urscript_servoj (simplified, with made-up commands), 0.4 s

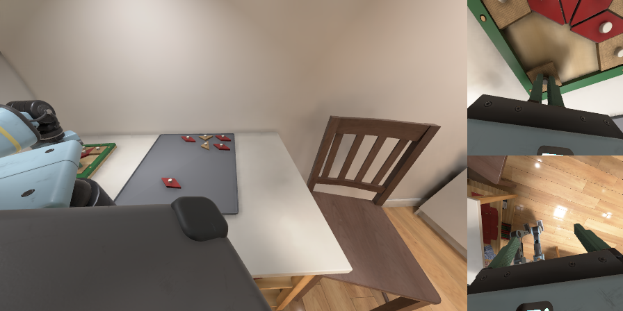R joints 151 58 -76 117 -58 114 -112, 386 -276 276, 0 0 -100, 0 -100 0, 110. L joints 127 143 -89 77 -92 93 -129, -66 769 41, 0 -1 -100, 89 46 0, 11. Torso joints 292. Base. Head 57 37. Camera 196 73 427, 43 67 -60, 84 -54 0
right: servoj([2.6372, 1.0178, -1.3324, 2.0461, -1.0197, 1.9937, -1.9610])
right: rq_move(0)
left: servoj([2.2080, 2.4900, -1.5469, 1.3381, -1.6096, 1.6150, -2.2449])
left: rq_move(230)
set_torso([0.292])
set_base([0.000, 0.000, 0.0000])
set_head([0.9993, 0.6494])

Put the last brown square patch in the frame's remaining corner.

right: servoj([2.6346, 1.0180, -1.3338, 2.0478, -1.0216, 1.9915, -1.9609])
left: servoj([2.2350, 2.4966, -1.5508, 1.3505, -1.6344, 1.6229, -2.2397])
left: rq_move(255)
set_torso([0.293])
set_base([0.000, 0.000, 0.0001])
